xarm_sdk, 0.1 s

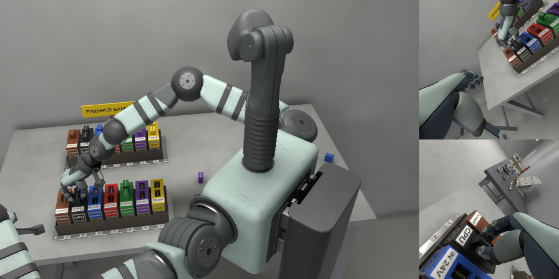R 552 148 959, 1 1 -100, 78 63 2, 9, tips 12 27 104, 22 48 105, 6 50 104, -8 36 47. L 453 379 1074, 0 0 -100, -87 50 -1, 81, tips 13 27 93, 18 -105 93, 4 -106 95, -11 -106 91. Base. Camera -253 590 1873, 45 -62 -64, -81 -59 0
right.set_servo_cartesian([552.0, 147.9, 959.3, 179.1, 0.2, 129.0])
right.set_gripper_position(99)
right.move_thumb(12.2, 27.0, 104.3)
right.move_index(22.4, 47.6, 105.2)
right.move_middle(6.1, 50.2, 104.2)
right.move_ring(-8.3, 35.8, 47.5)
left.set_servo_cartesian([453.3, 379.3, 1073.6, -179.6, -0.1, -119.9])
left.set_gripper_position(850)
left.move_thumb(13.2, 27.3, 92.7)
left.move_index(17.7, -105.5, 93.1)
left.move_middle(3.7, -106.0, 94.9)
left.move_ring(-10.9, -106.3, 91.3)
base.move(0.0, 0.0, 0.0)

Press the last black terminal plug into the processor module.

right.set_servo_cartesian([551.0, 147.6, 944.7, 179.4, 0.3, 129.2])
right.set_gripper_position(0)
right.move_thumb(20.4, 72.5, 72.5)
right.move_index(14.9, 22.3, 91.4)
right.move_middle(3.4, 29.3, 91.4)
right.move_ring(-8.1, 35.5, 47.8)
left.set_servo_cartesian([453.5, 379.5, 1073.5, -179.7, 0.0, -119.9])
left.move_thumb(13.0, 27.3, 92.1)
left.move_index(17.7, -106.0, 93.1)
left.move_middle(3.7, -106.1, 94.8)
left.move_ring(-10.8, -106.4, 91.2)
base.move(-0.1, 0.0, 0.0)
